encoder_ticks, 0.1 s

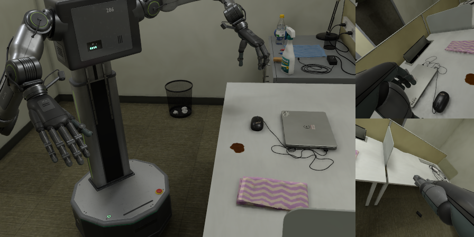R joints 40 42 101 42 -97 14, 712 -401 1082, 4 1 -100, 99 11 4, 31, tips 66 123 89, 31 166 121, 5 179 124, -20 166 123, -43 136 112. L joints -11 92 125 54 -50 63, 497 539 1026, 8 -11 -99, -97 -25 -5, 86, tips 18 -6 149, 25 -109 150, 5 -111 149, -15 -111 145, -32 -109 129. Torso joints 766. Camera 1621 -596 1639, -74 47 -49, 57 82 -6
2504,2523,3202,2531,942,2211,31,66,123,89,31,166,121,5,179,124,-20,166,123,-43,136,112,1918,3097,3472,2668,1475,2765,86,18,-6,149,25,-109,150,5,-111,149,-15,-111,145,-32,-109,129,766

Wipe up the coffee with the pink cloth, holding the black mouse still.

2529,2429,3202,2474,929,2174,31,66,123,89,31,167,120,5,179,125,-20,166,122,-44,138,111,2040,3008,3467,2655,1331,2840,75,18,-19,149,25,-103,150,5,-106,149,-15,-111,145,-33,-112,127,766
